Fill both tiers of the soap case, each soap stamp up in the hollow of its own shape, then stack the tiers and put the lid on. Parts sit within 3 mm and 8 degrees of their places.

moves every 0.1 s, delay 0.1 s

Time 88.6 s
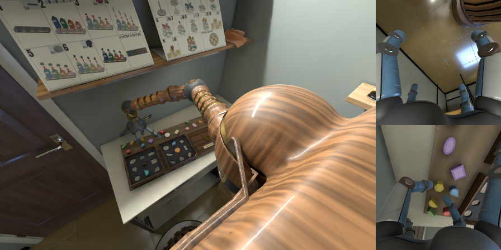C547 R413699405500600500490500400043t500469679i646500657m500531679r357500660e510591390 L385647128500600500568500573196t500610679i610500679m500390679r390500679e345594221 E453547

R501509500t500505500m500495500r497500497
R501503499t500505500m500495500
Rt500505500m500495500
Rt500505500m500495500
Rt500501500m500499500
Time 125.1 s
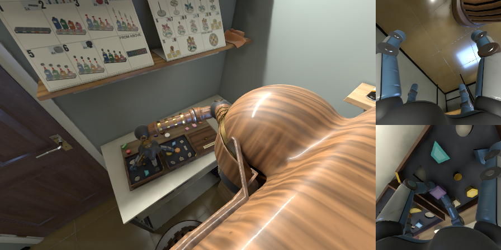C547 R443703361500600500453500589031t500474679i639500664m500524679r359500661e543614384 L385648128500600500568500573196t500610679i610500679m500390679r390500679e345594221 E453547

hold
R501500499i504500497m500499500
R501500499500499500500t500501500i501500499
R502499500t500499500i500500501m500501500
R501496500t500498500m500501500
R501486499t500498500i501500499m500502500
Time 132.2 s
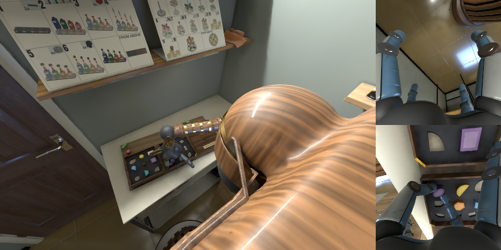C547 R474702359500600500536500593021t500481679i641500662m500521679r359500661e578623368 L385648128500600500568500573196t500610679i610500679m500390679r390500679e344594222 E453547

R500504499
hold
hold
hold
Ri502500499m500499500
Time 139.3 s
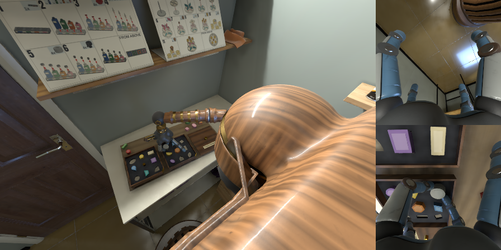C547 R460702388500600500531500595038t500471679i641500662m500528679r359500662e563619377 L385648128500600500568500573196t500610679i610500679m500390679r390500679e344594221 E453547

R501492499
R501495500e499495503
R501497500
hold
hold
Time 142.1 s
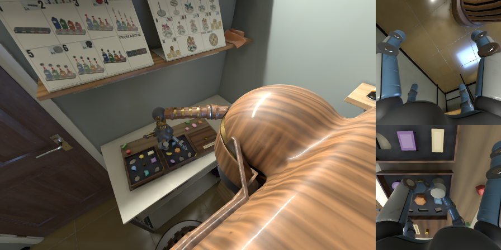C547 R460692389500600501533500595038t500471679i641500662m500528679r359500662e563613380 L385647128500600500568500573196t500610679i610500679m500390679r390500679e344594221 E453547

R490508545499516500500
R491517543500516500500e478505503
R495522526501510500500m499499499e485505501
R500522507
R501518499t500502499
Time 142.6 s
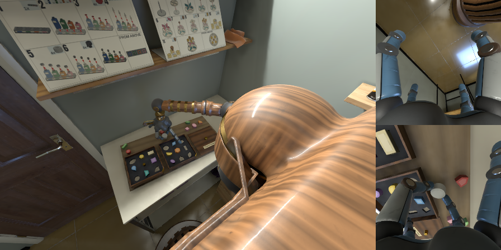C547 R456698408501600499554501584038t500471679i641500662m500528679r359500662e556615380 L385648128500600500568500573196t500610679i610500679m500390679r390500679e345594221 E453547

R501512499501500501500m500499500
R500508500
R499506501t500501500
R498504501m501498499
R498501501
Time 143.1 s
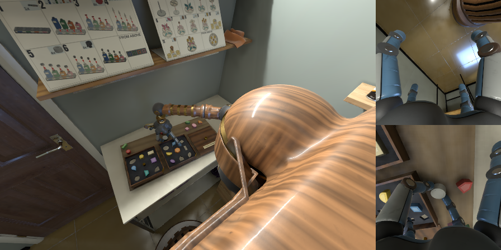C547 R456705409500600500554500584038t500472679i641500662m499529679r359500662e555619379 L385648128500600500568500573196t500610679i610500679m500390679r390500679e344594221 E453547

R499499500
hold
hold
R501500499500499500500m500499500r499500499
Rt500499500m499500500r499500500
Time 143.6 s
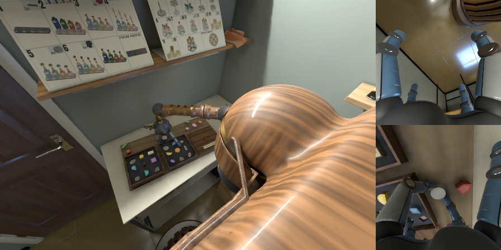C547 R455706409500600500554500584037t500471679i641500662m500528679r359500662e554619379 L385648128500600500568500573196t500610679i610500679m500390679r390500679e344594221 E453547

R501498500m500501500
R501495500t500498500m500502500r499500499
R501486499t500498500m500503500
R500476499t500496500m500504500e500488506
R500468499t500493500i502500498m500508500r497500498e501484508
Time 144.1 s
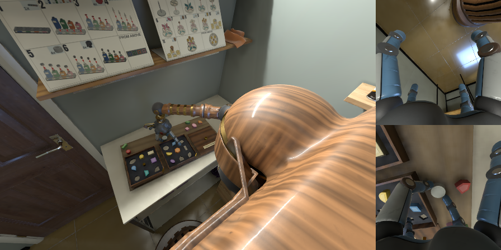C547 R455703409500600500553500585042t500469679i641500662m500530679r359500662e555618379 L385648128500600500568500573196t500610679i610500679m500390679r390500679e344594221 E453547

R501466499500501500500i504500497r496500497e501485507
R501479499
R501493500i502500498r498500498
Ri501500499
hold
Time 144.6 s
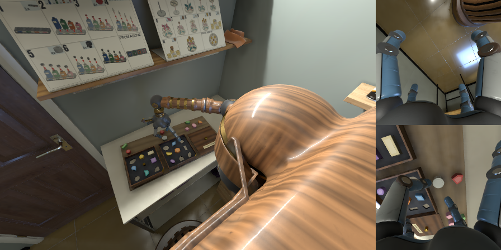C547 R455691409500600500554500584056t500462679i645500658m500538679r355500659e556613382 L385648128500600500568500573196t500610679i610500679m500390679r390500679e344594221 E453547

R501499499500499500500t500498500m500502500
R502500498500493500500
R503501498500486500500
R503501499500483500500
R503501499500484500500
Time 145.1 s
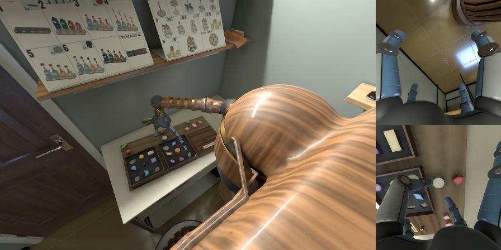C547 R456691409500600500544500590060t500460679i646500657m500540679r354500658e557612382 L385648128500600500568500573196t500610679i610500679m500390679r390500679e344594221 E453547

R502502499500491500500
R501503499e497498502
hold
R501500499
hold
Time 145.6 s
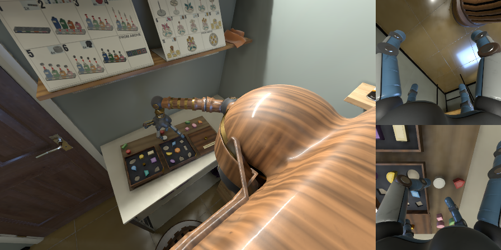C547 R456692408500600500530500595060t500460679i646500657m500540679r354500658e557610383 L385647128500600500568500573196t500610679i610500679m500390679r390500679e344594221 E453547

hold
R500503500500508500500t500501500m500498500
R499507500500517500500
R498509500500520500500t500501500
R498509500500519500500e494510496
R500507500501511500500
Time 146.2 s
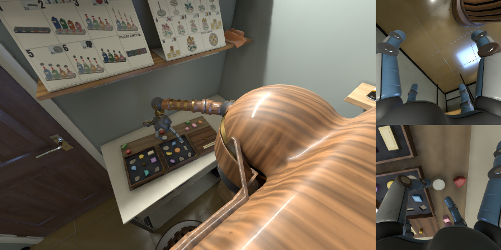C547 R456695409500600499550500587057t500461679i646500657m500538679r354500658e556615381 L385647128500600500568500573196t500610679i610500679m500390679r390500679e344594221 E453547

R501504499501503500500
R501501499
hold
hold
R500510499t500505500m500494500
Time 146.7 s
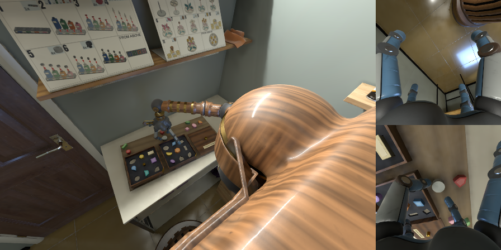C547 R455698409500600500558500581057t500462679i646500657m500538679r354500658e555616380 L385648128500600500568500573196t500610679i610500679m500390679r390500679e344594221 E453547

R500519499500501500500
R501516499t500505500m500494500
R501509499t500505500m500494500
R501504499t500505500m500494500
Rt500505500m500494500
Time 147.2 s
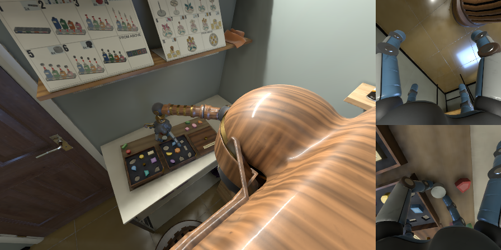C547 R455705409501600500559500581041t500469679i646500657m500530679r354500658e554620379 L385648128500600500568500573196t500610679i610500679m500390679r390500679e344594221 E453547

Rt500505500m500499500
Rt500501499i499500501m500497498r501500501
Ri497500502m500497498r502500502
Ri497500503r503500503
Ri497500502m500498499r502500502
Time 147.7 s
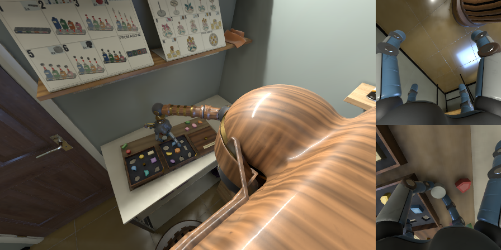C547 R455705409500600500559500581037t500471679i644500659m500528679r355500659e554620379 L385648128500600500568500573196t500610679i610500679m500390679r390500679e344594221 E453547

Ri498500502
R501498499
R501492499
R500484500e500491505
R501476500e501487507
R502472496500498500500e502488506
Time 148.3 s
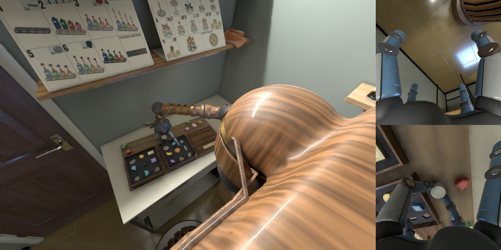C547 R455702409500600500559500581037t500471679i642500661m500528679r357500660e555618379 L385648128500600500568500573196t500610679i610500679m500390679r390500679e344594221 E453547

R505475478500491500500e509491502
R509482460500484500500e515494499
R511497452500480500500e515500496
R511511455499481500500e511505494
R507517472499488500500e504507495
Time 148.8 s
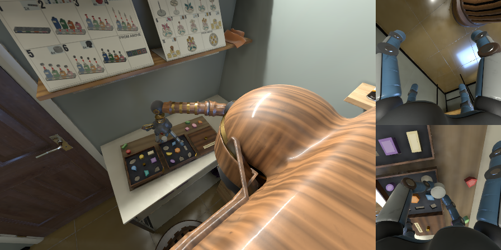C547 R458692394500600501540499592037t500471679i642500661m500528679r357500660e562614380 L385648128500600500568500573196t500610679i610500679m500390679r390500679e344594221 E453547

R503516491
R501513499
R500508500
R500504499
R501502499
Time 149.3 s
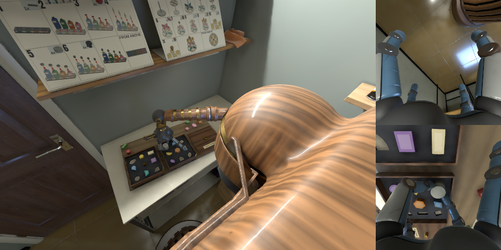C547 R460699387500600500530500595037t500471679i642500661m500528679r357500660e564617377 L385648128500600500568500573196t500610679i610500679m500390679r390500679e344594221 E453547

hold
hold
hold
R501501500
R501503500
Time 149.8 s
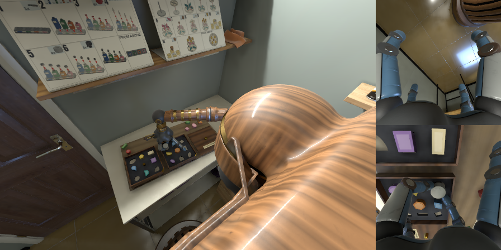C547 R460700387500600500530500595037t500471679i642500661m500528679r357500660e564618377 L385648128500600500568500573196t500610679i610500679m500390679r390500679e344594221 E453547

R501505500
R501505499
R501505499
R501504499
hold
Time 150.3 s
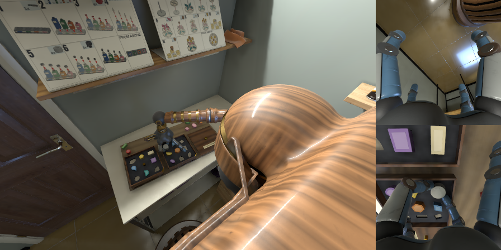C547 R460703388500600500530500595037t500471679i642500661m499527679r357500660e563619377 L385648128500600500568500573196t500610679i610500679m500390679r390500679e344594221 E453547

hold
R500500500
hold
Ri501500499m501499500
Rt500501500i500500499m501500500
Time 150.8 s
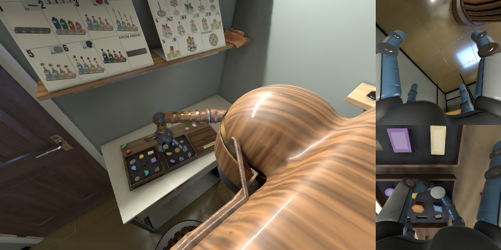C547 R460703388500600501530500595037t500470679i642500661m499527679r357500660e563619377 L385648128500600500568500573196t500610679i610500679m500390679r390500679e344594221 E453547

R501500499499499500500t500499500i500500501m500501500
Rt500499500m501502500
R501497500t500498500i500500501m501503500
R500487500t500497500m501504500e498492505
R500477500500499500500t500496500i501500500m500507500
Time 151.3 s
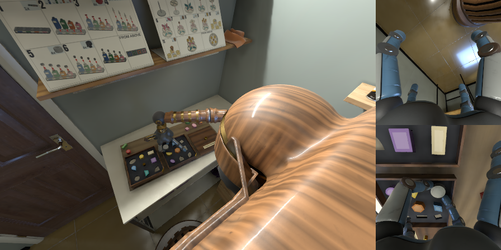C547 R460702388500600500530500595041t500468679i642500661m499529679r357500660e563619377 L385648128500600500568500573196t500610679i610500679m500390679r390500679e344594221 E453547

R501479501500496500500i502500498m500505500r498500499
R500486503500491500500i503500497r498500498
R498491509500480500500i504500496r498500498
R496493514500470500500r498500498e490478513
R495496517500464500500r497500497e488476514
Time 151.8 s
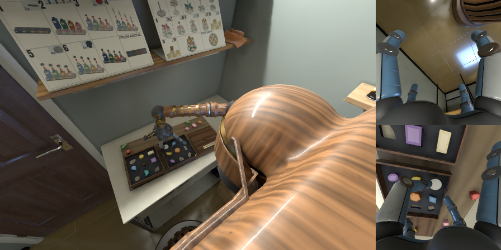C547 R459694391500600500506500600050t500465679i641500662m499534679r357500660e563612380 L385648128500600500568500573196t500610679i610500679m500390679r390500679e344594221 E453547

R494498519500460500500r496500496e487478512
R494498520500458500500e488481510
R495498520500457500500e487483509
R495499519500458500500e487482509
R495499519500459500500r495500496
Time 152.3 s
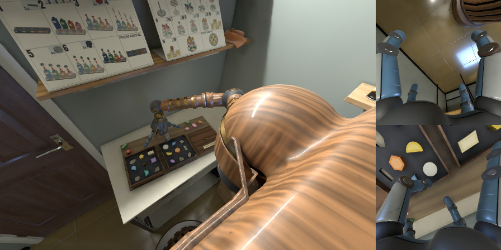C547 R456693402500600500433500574050t500465679i641500662m499534679r357500660e557600386 L385648128500600500568500573196t500610679i610500679m500390679r390500679e344594221 E453547

R495499519500459500500
R495499519500459501500r498500498e486487506
R495499519500459501500e483479508
R495499518501459500500e485483506
R494498518501460500500e485492504
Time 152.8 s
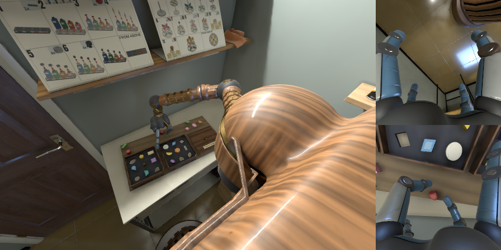C547 R452693413500600500400500502050t500465679i641500662m499534679r354500657e550591390 L385648128500600500568500573196t500610679i610500679m500390679r390500679e344594221 E453547

R495499519500460500500e485495503
R495501518500462501500e486497502
R496504515501465501500e488501501
R497506511501474500500e490503500
R498507506501485500500e490505500
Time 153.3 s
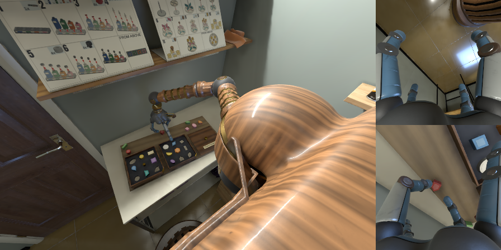C547 R449695422500600500424500435050t500465679i641500662m499534679r354500657e543588392 L385648128500600500568500573196t500610679i610500679m500390679r390500679e344594221 E453547

R500507503501493500500e492504500
R501506500
hold
R501500499
hold
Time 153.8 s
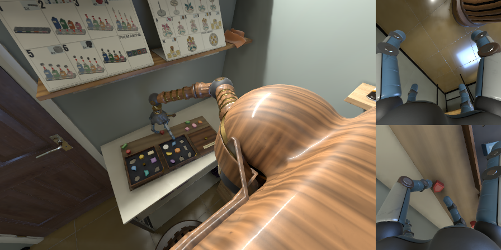C547 R449698424500600500430500428050t500465679i641500662m499534679r354500657e541589392 L385648128500600500568500573196t500610679i610500679m500390679r390500679e344594221 E453547

hold
R501502499t500505500m501497501
R500505499t500506500m501496501
R500511499t500506500m501495500
R501515499t500506500m500494500
R501513499t500506500m500494500
